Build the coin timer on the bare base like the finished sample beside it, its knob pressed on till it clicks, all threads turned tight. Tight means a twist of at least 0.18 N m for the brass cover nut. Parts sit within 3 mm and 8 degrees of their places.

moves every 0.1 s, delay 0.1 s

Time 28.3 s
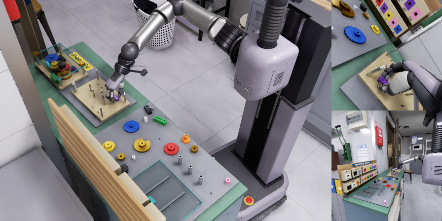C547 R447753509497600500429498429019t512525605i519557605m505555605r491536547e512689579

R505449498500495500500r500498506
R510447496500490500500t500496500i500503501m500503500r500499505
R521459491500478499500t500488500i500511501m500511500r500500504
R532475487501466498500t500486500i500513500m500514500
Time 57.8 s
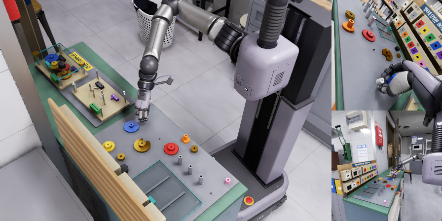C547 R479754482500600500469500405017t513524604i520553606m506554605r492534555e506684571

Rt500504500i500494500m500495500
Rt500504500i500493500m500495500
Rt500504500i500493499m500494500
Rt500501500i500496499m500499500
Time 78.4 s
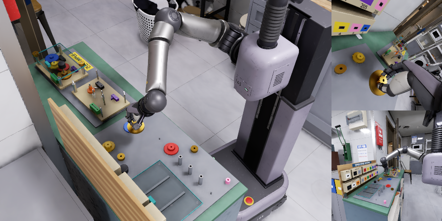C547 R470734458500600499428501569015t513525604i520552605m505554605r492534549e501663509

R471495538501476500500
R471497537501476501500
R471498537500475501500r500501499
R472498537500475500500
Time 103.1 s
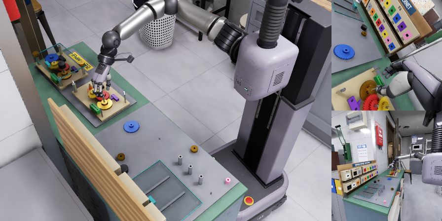C547 R441734496500600500449500414029t513518604i520560605m505560606r492534555e504680567

R556505450500497500500
R549517456
R540530465500498499500
R527541476
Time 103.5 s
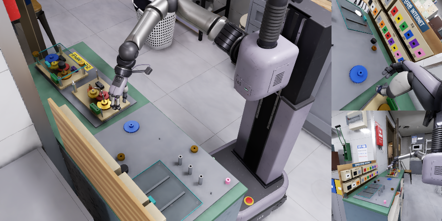C547 R458736480499600501452500413029t513519604i520560605m505560606r492534555e503676564

R516545486499499499500
R508535494
R504522498
R502510499
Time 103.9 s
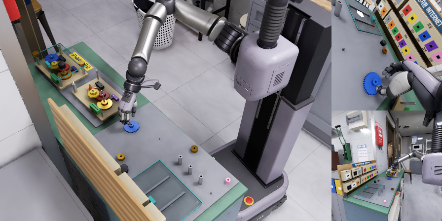C547 R464749474500600500453500412029t513519604i520560605m505560606r492534555e500676558

hold
hold
hold
hold
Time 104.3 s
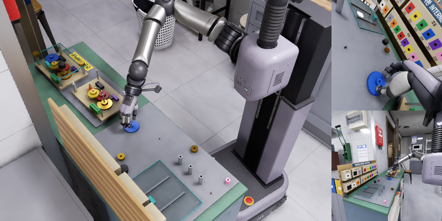C547 R465752474500600500453500412029t513519604i520560605m505560606r492534555e500676558

R501505500e499505501
R501510500t500504500i500496500m500495500
R501512500t500505500i500495500
R500509499500500501500t500505500i500495500m500494500
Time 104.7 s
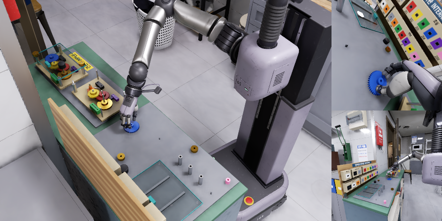C547 R465753474500600500453500412025t513520604i520558605m505558606r492534555e499677558

R501505499t500504500i500495500m500494500
Rt500504500i500495500m500494500
Rt500504500i500495500m500494500
Rt500504500i500495500m500499500
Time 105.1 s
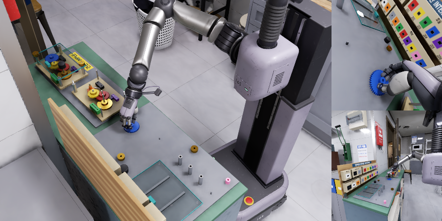C547 R465755474500600500453500412014t513525605i520552605m505551606r492534555e499678557

Rt500499500i500494500
Rt500504499i499498499m500497498
Rt501509497i499497498m500494497r500500499
Rt501513496i499497498m500493497r500500497
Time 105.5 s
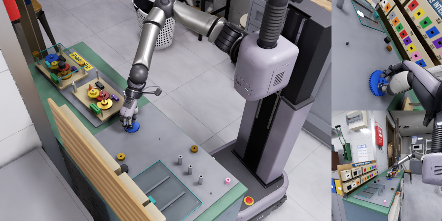C547 R465755474500600500453500412012t513525605i520549606m505550605r492534555e499678557

R500497500t501510497m500495498
R500492500
R500476500r500500498
R499460501r500500498
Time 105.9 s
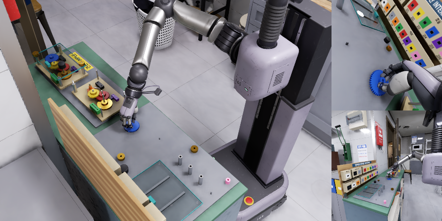C547 R465753474500600500453500412010t513527604i520549605m505550605r492534552e499677558

R494449507
R487446514m500494498r500500498
R476455525t501510497i499496498r500500498e512503522
R466466535e511510523
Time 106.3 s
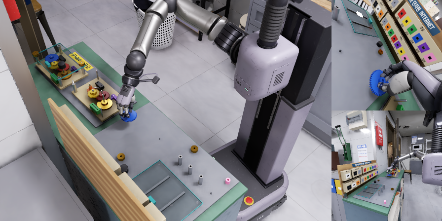C547 R462739477499600500452500412010t513527604i520549605m506550605r492534550e502675562

R458479544i499495499r500501498e508514519
R454489549e506516516
R452496551t501511497
R451498551t501512496i498494498m499493497r500501499
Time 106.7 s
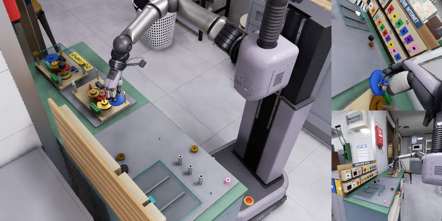C547 R449733490500600500453500412010t513527604i521549606m506550605r492535548e505678568

R450499552
R450499552r500501499
R450500552
R452502550
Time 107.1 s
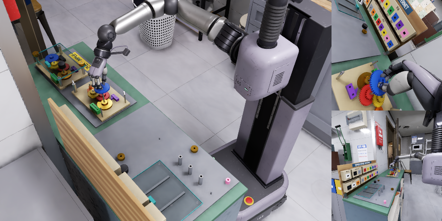C547 R431733509500600500453500412010t513527604i520549605m505550605r492536547e504682567

R460512542
R469521532
R481522520
R491515510
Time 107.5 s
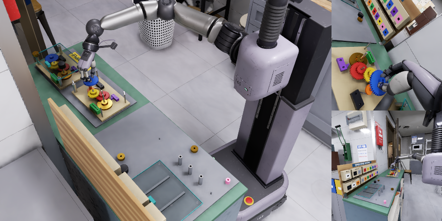C547 R421737520500600500453500412010t513527604i520549605m505550605r492536547e501684563

R497507504
hold
hold
hold
R501500499499501501500
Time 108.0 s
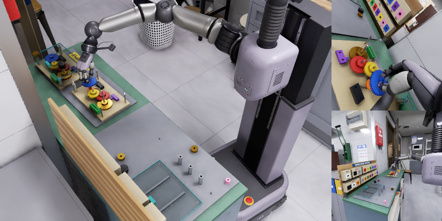C547 R419740522500600500453500412010t513527604i520549605m505550605r492536547e499686561

R501501498499503502500
R501502499
R501502499499502502500
R501503500
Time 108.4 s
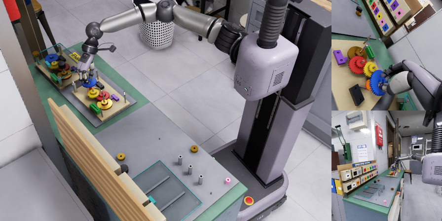C547 R419740522498600499451498413010t513527604i520549605m505550605r492536547e500686562

R501505499
R502508499
R502511499
R501510500
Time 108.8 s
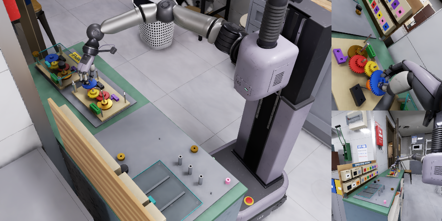C547 R419743522497600498450497413010t513527604i520549605m505550605r492536547e500686562

R501507500
R501504499
R501501499
hold
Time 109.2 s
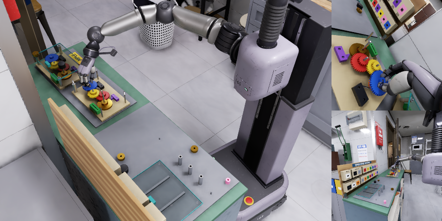C547 R419745522497600498450497413010t513527604i520549605m505549605r492536547e500687562

hold
Rt500509497i499496498m500495498
R501499500t500503499i500498499m500498499
Rt500499500i500501500m500501500
R501498500t500498500i500502500m500502500
Rt500497500i500504500m500503500
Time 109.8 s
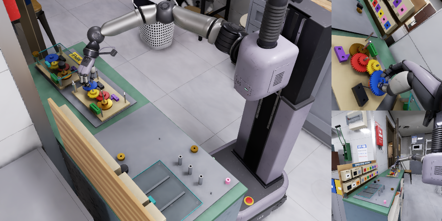C547 R419745522497600498450497413011t513526604i520550605m505550606r492536547e500687562

R502495499t500496500i500504500m500504500
R506480495t500493500i500510500m500510500r500499504
R513466489t500497500i500505500m500505500
R526465479500499500500t500498500i500504500m500504500r500500505e514488519
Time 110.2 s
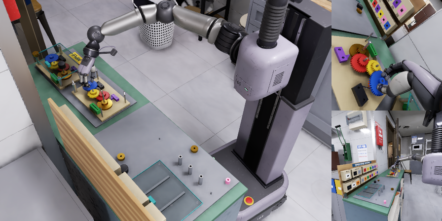C547 R419744522497600499450497413021t513522604i520555605m505555606r492536547e500687563

R540473468r500499505e516492523
R550485460501499499500e517496523
R555493455r500499503
R557497454500498499500
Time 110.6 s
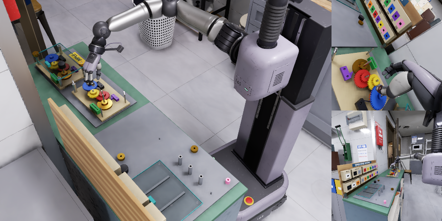C547 R431734511498600499451498413027t513520604i520559605m505559606r492534554e506683570

R558498453
R558499453500498499500
R558499453
R558499453
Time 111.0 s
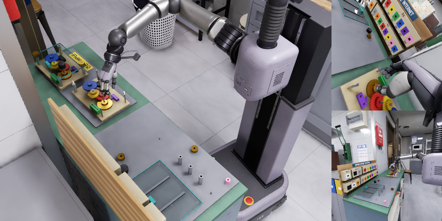C547 R447734499498600499452499412027t513519604i520559605m505559606r492534555e508682573

R558499453500499499500e496490492
R558499453500498499500
R558500453
R558500453
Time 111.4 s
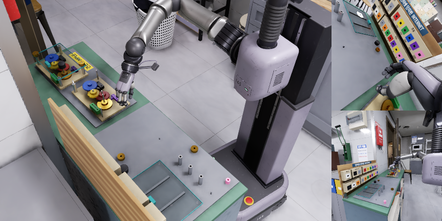C547 R464734484499600500453499411027t513519604i520559605m505559606r492534555e507679571

R558500453500499499500
R558500453e487475462
R558500453500498499500e487476457
R558500454e488478452
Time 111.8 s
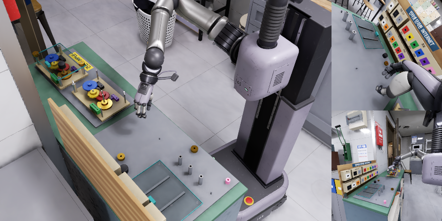C547 R482734469499600500455500411027t513519604i520559605m505559606r492534555e503671561

R559500454e490478446
R559500453499499499500e493480442
R558500453499499499500e496482438
R558500453e500485435
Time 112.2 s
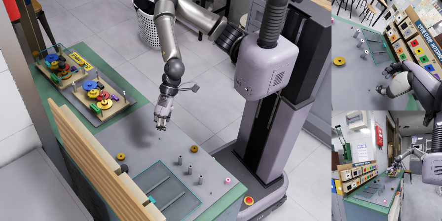C547 R502734452499600500456500410027t513519604i520559605m505559606r492534555e499662539

R558499453500498500500e504488433
R558499453
R559500453500498500500
R559500453
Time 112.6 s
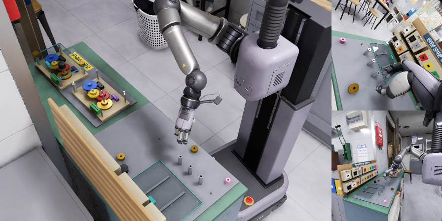C547 R518734439500600501458500409027t513519604i520559605m505559606r492534555e500659523

R559500454
R557502455499499499500e526503437
R555507457499498499500e527508441
R548518462e525515446
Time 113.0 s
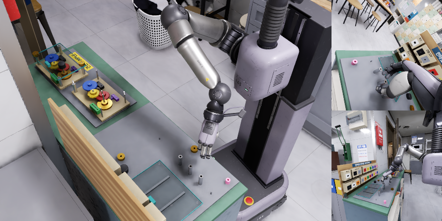C547 R536734424500600501459501409027t513519604i520559605m505559606r492534555e507657502

R540529468e524520451
R528539478e518524460
R518542486e512526469
R509534493
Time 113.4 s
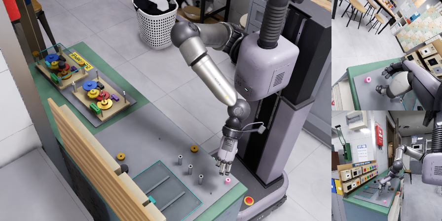C547 R549742413500600501460501408027t513519604i520559605m505559606r492534555e514663486

R504521498
R501510500
hold
hold
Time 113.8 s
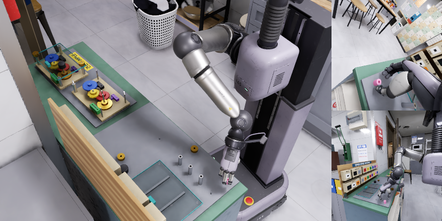C547 R551751411500600500460500408027t513519604i520559605m505559606r492534555e516668481

R501500500
hold
hold
R500506500
R500513500t500503500i500496500m500495500
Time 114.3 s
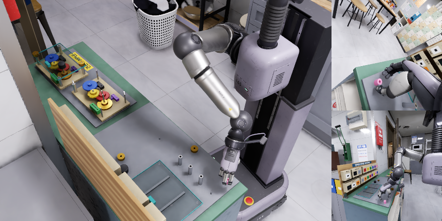C547 R551751411500600500460500408027t513519604i520559605m505559606r492534555e516668480

R500515500t500504500i500495500m500494500
R500512500500500501500i500495500m500494500
Rt500504500i500495500m500494499
Ri500495500m500494500
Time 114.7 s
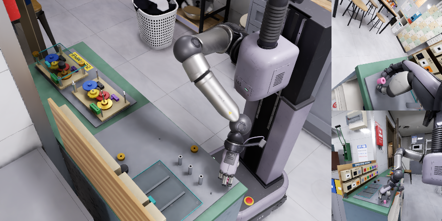C547 R551755411500600500460500408018t513523604i520554605m505553606r492534555e516670479

Rt500503500i500495500m500495500
Rt500503500i500494500m500495500
Rt500504500i500494500m500494500
Rt500499500i500494499m500499499
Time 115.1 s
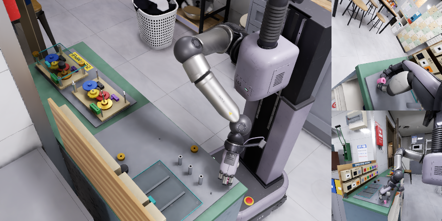C547 R551756411499600500460500408010t513525604i520549606m505548606r492534555e516671479

Rt500504499i499498499m500498499
Rt501509497i499498498m500497497r500500498
R500497500t501511497
R500492501t500508498i499498499m500497499r500500498
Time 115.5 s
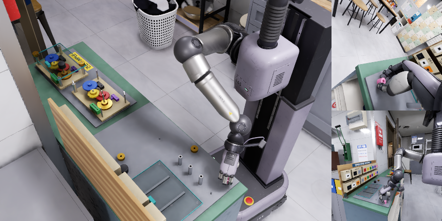C547 R551756411499600500460500408009t513526604i520547605m505547605r492534554e516671479

R499476501i499497499r500500498
R497459503t500506499r500500498
R489448509m499496498r500500498
R481446517e485470539
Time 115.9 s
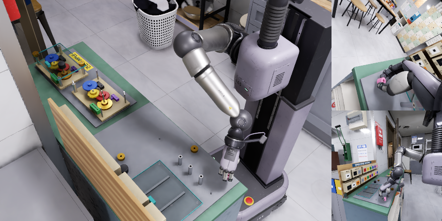C547 R550748411499600500460500408009t513526604i520548605m506547606r492534552e516667481

R468455528r500500498e477476549
R458468536
R450481542
R446491546t500507498i499496499r500501498
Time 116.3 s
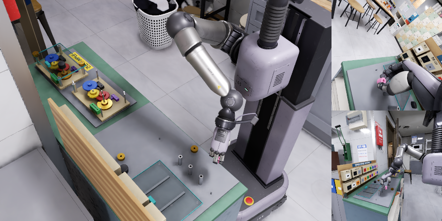C547 R540734420499600500460500408008t513526604i520548605m505547605r492534550e510658495

R444496548t500508498e473502569
R443499548t500509497m500496498
R443500548i499495498r500501499
R443500548t500509497
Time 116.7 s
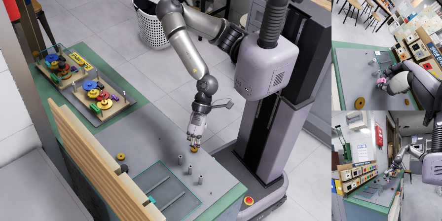C547 R520733437500600500460499408008t513527604i520548605m505547605r492535548e501658522

R444500548m500495498
R444499548e499519570
R444500548
R443500548
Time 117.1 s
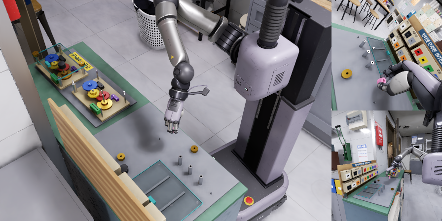C547 R504733451500600500460499408008t513527604i520547605m505547605r492536547e500661539

R443500548501499500500
R443499547
R443499547e513529547
R443500547
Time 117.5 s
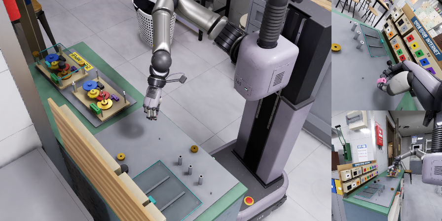C547 R486733466500600500460500408008t513527604i520547605m505547605r492536547e502669558

R443500548500500500500
R443500548
R443500548
R443500548
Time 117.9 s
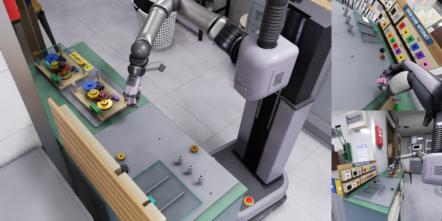C547 R465733483501600500460500408008t513527604i520547605m505547605r492536547e507679571

R443500548
R442499548
R442499548
R444501546
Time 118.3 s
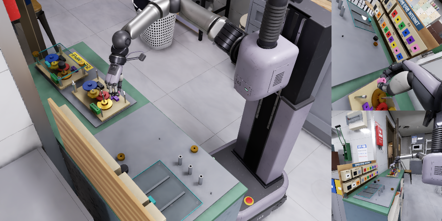C547 R449733497501600500460500408008t513527604i520547605m505547605r492536547e508682572

R453511539
R464521530
R478522519
R488516510
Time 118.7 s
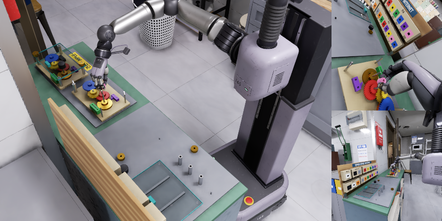C547 R435737509501600500461500408008t513527604i520547605m505547605r492536547e505683569

Rt500508498i499497499m500496498
Rt499506498m500497498
hold
Rm500497499
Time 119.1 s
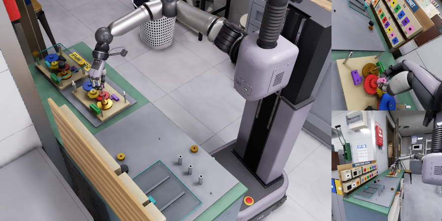C547 R433740511500600500461500408008t512526604i520548605m505547605r492536547e504684568

Ri500497499
hold
hold
R502500498500500502500
